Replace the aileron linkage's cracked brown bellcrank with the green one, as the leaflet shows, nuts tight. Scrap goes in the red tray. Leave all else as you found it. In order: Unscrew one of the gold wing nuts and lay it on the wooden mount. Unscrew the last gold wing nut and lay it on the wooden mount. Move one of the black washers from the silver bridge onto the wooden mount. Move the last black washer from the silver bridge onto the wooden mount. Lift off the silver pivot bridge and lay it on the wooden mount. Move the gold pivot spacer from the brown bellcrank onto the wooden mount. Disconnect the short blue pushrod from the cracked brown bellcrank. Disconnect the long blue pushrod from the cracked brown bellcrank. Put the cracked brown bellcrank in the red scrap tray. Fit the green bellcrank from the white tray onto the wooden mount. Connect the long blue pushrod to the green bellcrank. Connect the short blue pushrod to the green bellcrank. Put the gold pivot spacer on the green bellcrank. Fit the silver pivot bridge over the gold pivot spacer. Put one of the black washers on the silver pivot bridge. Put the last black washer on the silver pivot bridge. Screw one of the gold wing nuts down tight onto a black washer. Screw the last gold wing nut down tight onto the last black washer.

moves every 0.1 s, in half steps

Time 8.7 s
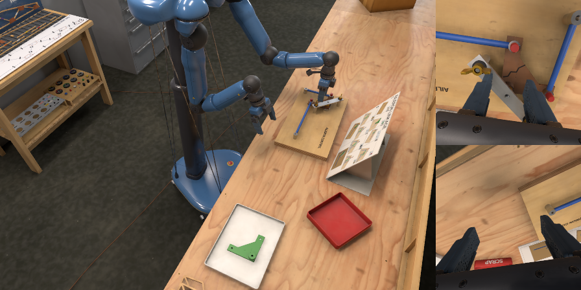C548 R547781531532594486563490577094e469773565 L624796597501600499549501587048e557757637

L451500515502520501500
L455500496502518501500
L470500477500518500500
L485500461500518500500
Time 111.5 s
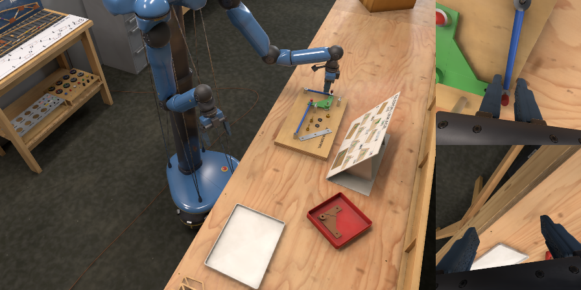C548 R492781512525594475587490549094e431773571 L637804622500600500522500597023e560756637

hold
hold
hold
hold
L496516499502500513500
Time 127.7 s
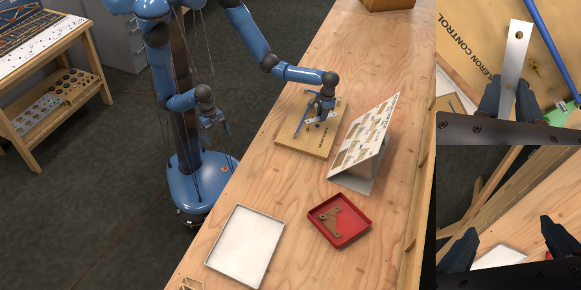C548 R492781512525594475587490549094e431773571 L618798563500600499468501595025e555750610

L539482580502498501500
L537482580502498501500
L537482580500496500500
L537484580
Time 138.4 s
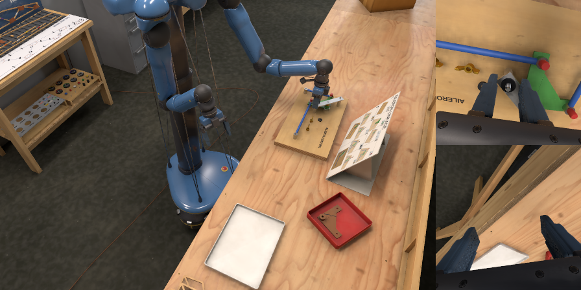C548 R492781512525594475587490549094e431773571 L616800587500600500544500590034e548760625

L500494500
L500486500
L506474483
L514464456500500500503
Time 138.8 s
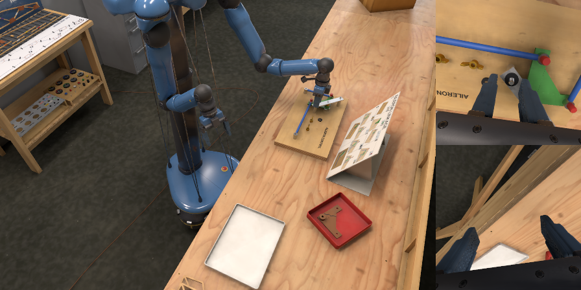C548 R492781512525594475587490549094e431773571 L617797586500600500544500590034e549759624

L521480437
L521518435
L516540452
L507540479500500500500
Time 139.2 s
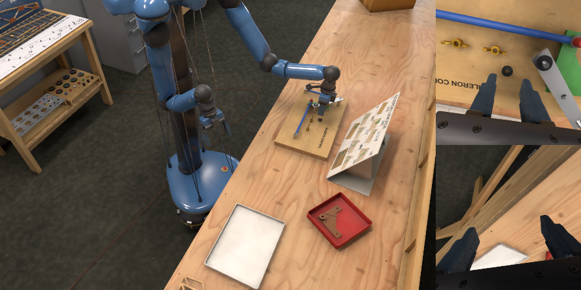C548 R492781512525594475587490549094e431773571 L621800572500600500544500590037e555753616

L501538496
L499536502
L499528504
L499512502
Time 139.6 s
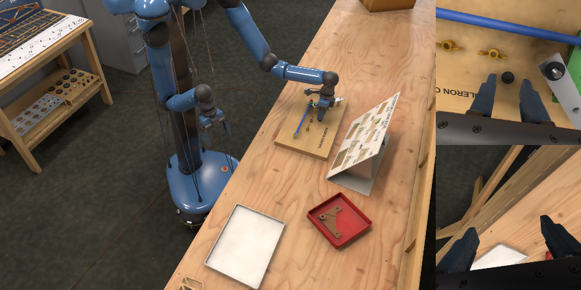C548 R492781512525594475587490549094e431773571 L621807573500600500544500590037e554753616

hold
hold
L498520499
L498536499
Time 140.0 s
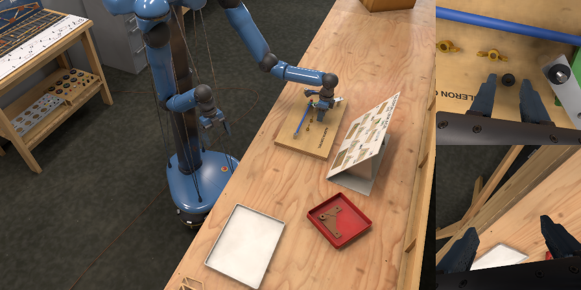C548 R492781512525594475587490549094e431773571 L621810572500600500544500590037e554754617

L500526500
L500510500
L500502500
hold
L500500500500500500479
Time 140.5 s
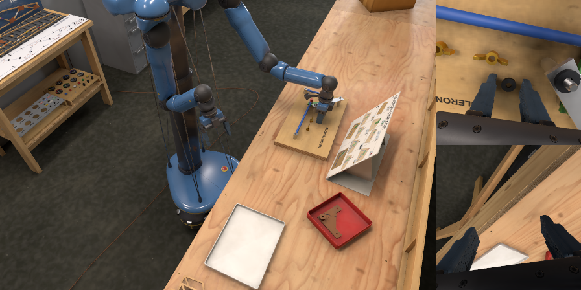C548 R492781512525594475587490549094e431773571 L621813572500600500544500590037e554754617

hold
hold
hold
hold
hold
L500500500500500500493
L500500500500500500504
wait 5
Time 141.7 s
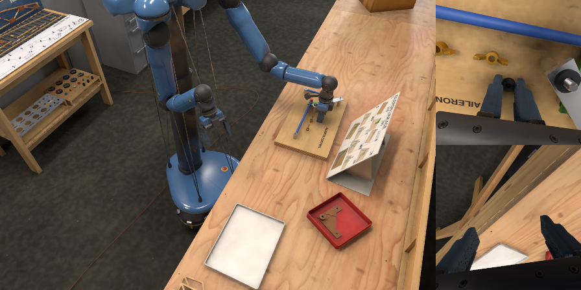C548 R492781512525594475587490549094e431773571 L621813572500600500544500590021e554753616

L500494500
L501486503
L514462515
L530438529500502500500
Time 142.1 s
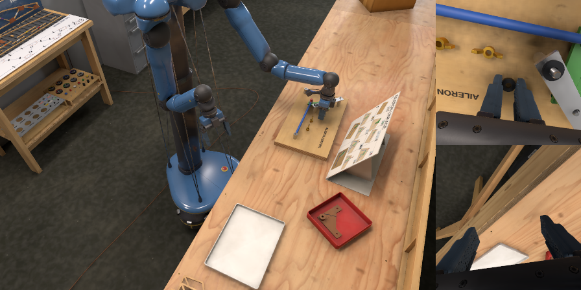C548 R492781512525594475587490549094e431773571 L623807574500600500544500590021e555753617

L541430536
L549436543
L558458553500498500500
L568476562500496500500
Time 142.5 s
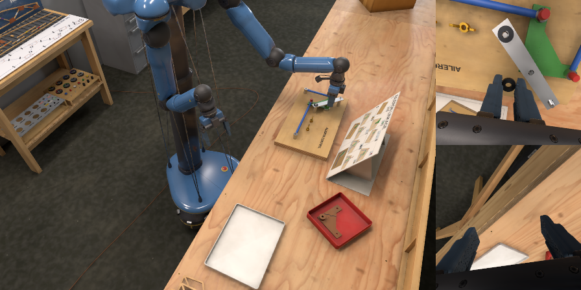C548 R492781512525594475587489549094e431773571 L635795585500600500544500590021e563748619

L569486565500496500500
L568490562500496500500
L553504549500500500500
L536514533501504498500
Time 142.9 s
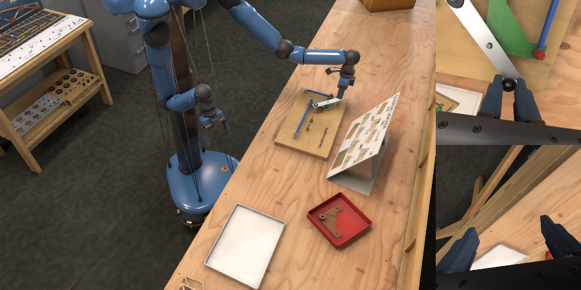C548 R492781512525594475587490549094e431773571 L649795597499600499543501590021e573740624

L516510516
L504502506
hold
hold
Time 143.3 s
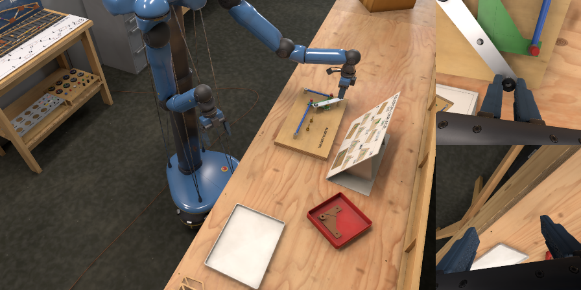C548 R492781512525594475587490549094e431773571 L650796599500600500544500590021e574739625

hold
L498502499
L499504497
L501506498
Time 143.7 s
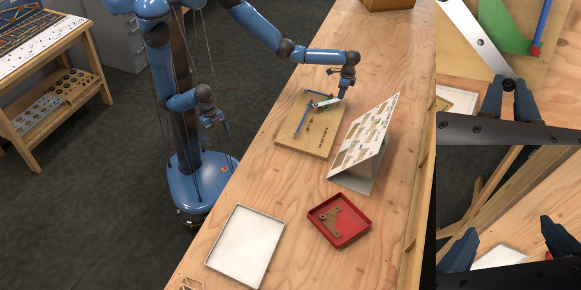C548 R492781512525594475587490549094e431773571 L650797598500600500544500590021e574739625

L500508500
L499510502
L500510500
L500510500
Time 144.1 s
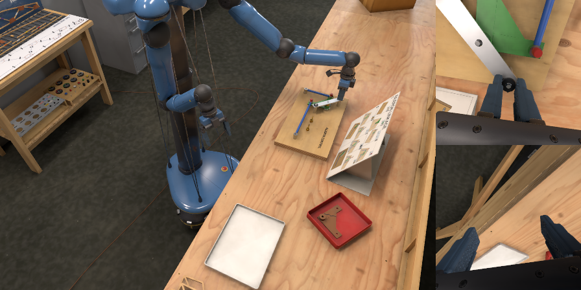C548 R492781512525594475587490549094e431773571 L650799598500600500544500590021e574739625

L500510500
L498508499
hold
hold
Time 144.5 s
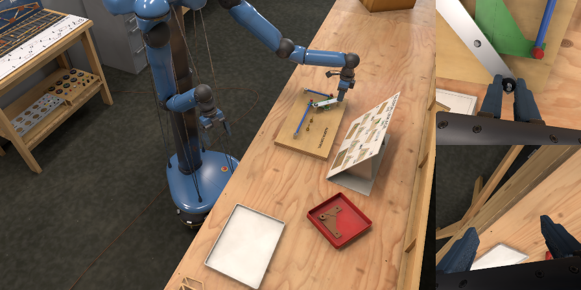C548 R492781512525594475587490549094e431773571 L650800598500600500544500590021e574739625

hold
L499500502500500500513
hold
hold
L500500500
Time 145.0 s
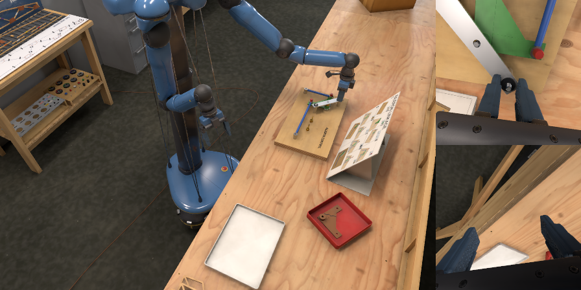C548 R492781512525594475587490549094e431773571 L650800598500600500544500590032e574739625

hold
hold
L500490500
L500474500
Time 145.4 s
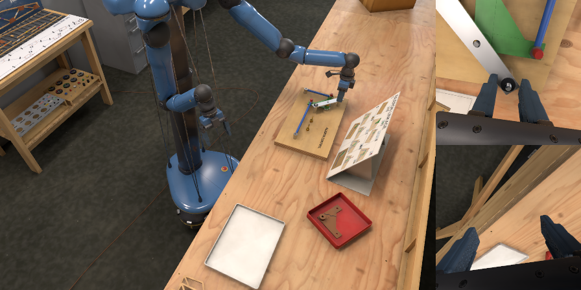C548 R492781512525594475587490549094e431773571 L650800598500600500544500590034e574739625

L485466489500500500518
L457470471
L435482455
L425492446500502500500
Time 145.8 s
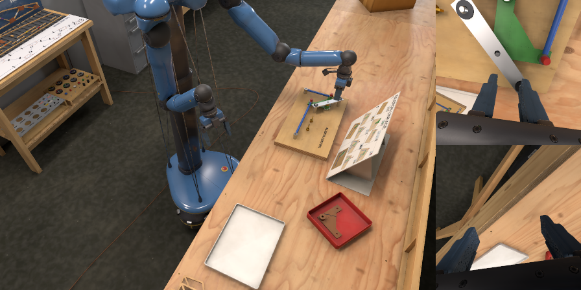C548 R492781512525594475587490549094e431773571 L644794594500600500544500590034e568745623

L419498444
L419500444501504503500
L419502444501506503500
L420502442499506502500
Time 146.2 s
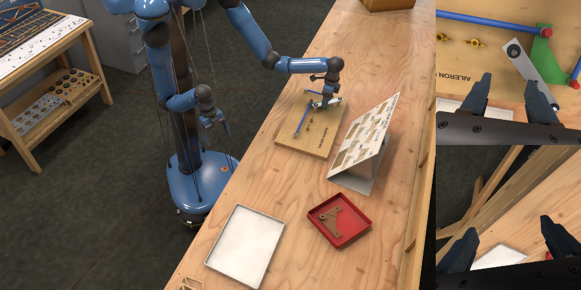C548 R492781512525594475587490549094e431773571 L624793580500600500547500588052e557753619

L426516448
L438540457500502500500
L457554469500498500500
L479556487500492500500
